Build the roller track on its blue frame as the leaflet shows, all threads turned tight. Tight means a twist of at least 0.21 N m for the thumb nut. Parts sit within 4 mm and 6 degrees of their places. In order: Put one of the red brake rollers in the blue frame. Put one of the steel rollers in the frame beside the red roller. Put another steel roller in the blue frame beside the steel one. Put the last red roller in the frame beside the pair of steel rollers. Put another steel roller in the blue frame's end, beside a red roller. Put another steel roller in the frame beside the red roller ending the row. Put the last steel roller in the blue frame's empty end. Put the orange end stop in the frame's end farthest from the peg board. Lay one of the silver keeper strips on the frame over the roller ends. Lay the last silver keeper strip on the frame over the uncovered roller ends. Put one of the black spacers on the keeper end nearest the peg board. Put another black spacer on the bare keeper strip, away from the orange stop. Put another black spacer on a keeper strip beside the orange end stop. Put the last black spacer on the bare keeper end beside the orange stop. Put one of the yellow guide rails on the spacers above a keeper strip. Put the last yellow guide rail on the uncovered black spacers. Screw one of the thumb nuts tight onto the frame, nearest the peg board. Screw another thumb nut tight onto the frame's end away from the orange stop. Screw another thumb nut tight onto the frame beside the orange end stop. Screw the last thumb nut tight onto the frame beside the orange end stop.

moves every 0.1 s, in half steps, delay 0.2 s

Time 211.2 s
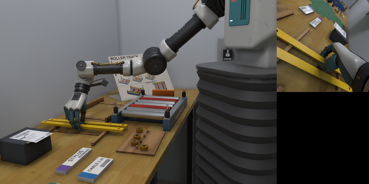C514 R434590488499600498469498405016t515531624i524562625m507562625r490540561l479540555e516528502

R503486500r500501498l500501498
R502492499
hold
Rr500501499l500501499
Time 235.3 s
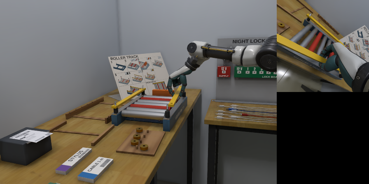C514 R542570523497600500407498538016t513531624i524561625m506563625r490543556l478542551e611520449

Rt505529488i497484493
hold
R503494497
hold
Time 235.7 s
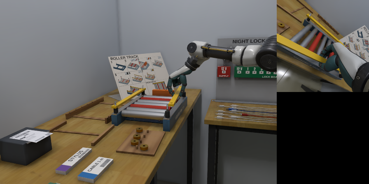C514 R542570523497600500407498538016t513531624i524561625m506563625r490543556l478542551e611520449

Rt506530488
R502494496
hold
R502488496
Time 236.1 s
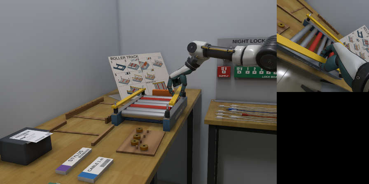C514 R542570523497600500407498538016t513531624i524560625m506563625r490543556l478542551e612520449

R502476496
R502472496
hold
R502492496t507530488
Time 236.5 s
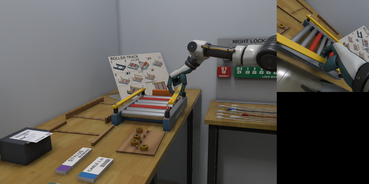C514 R542568523497600500407498538016t513531624i524561625m506562625r490543556l478542551e612520449

hold
hold
R500496497497504503500
R500498497493506504500
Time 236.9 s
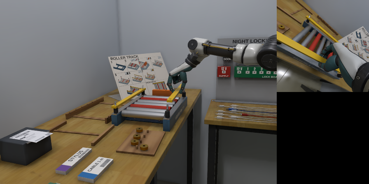C514 R542566523497600500407498538016t515530624i525561625m506562625r490543556l478542551e613520450

R502498499490506506500
R502498499490504506500
hold
R502496496497502500500
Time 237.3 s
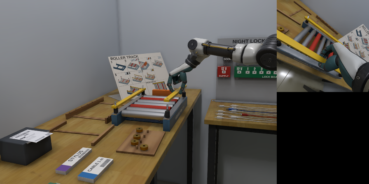C514 R542567523494600495409497541016t515530624i525561625m506562625r490543556l478542551e612518450

hold
hold
hold
R499496493509500498500
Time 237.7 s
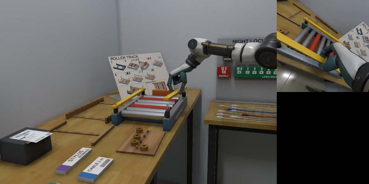C514 R542567523494600493409498542016t515530624i524561625m506562625r490543556l478542551e611518451

R499500493516498494500
R499506493513498494500
R500508494
R502508496t505531487i496483493m500487494
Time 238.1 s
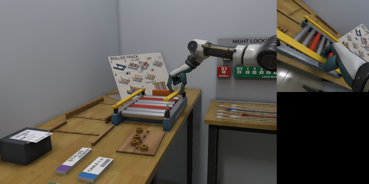C514 R541568522497600500409497541016t515530624i524561625m506562625r490543556l478542551e612521449

R502504496
hold
hold
Rm499488495
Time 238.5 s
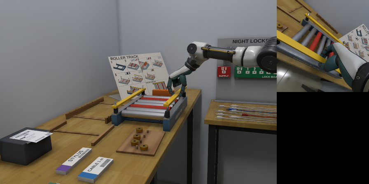C514 R541570522497600500409497541016t515530624i523561625m507562625r490543556l478542551e612521449

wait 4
R502494499
hold
R503496500
R503496500502498499500
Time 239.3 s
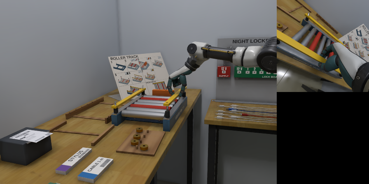C514 R541570523497600500409497541016t515530624i523561625m508562625r490543556l478542551e612521449

hold
R499494496
R498494494
R498494491
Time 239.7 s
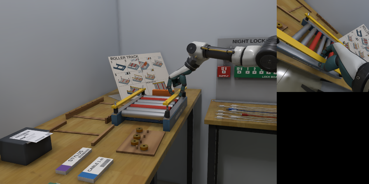C514 R541570523498600500409498540016t515530624i523561625m508562625r490543556l478542551e611520449

R504496492
R506496492
R507496496
R504494499
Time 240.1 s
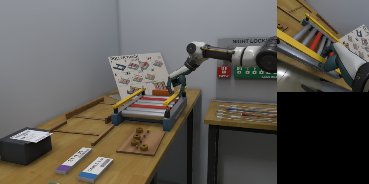C514 R541570522498600501409498540016t515530624i523561625m508562625r490543556l478542551e612521448

R504494502
R501494502
Ri498484494
R500496494
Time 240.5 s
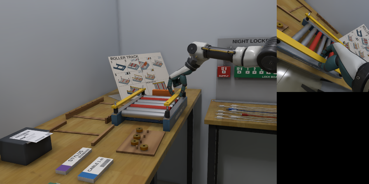C514 R542570523498600500409498540016t515531624i523561625m508562625r490543556l478542551e612520449

R500496494
hold
hold
hold
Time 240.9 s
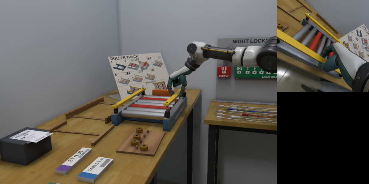C514 R542570523498600501409498540016t515531624i523561625m508562625r490543556l478542551e612521449

R500494494
hold
R503494497
R503496500503500500500
R500494500
R496496495
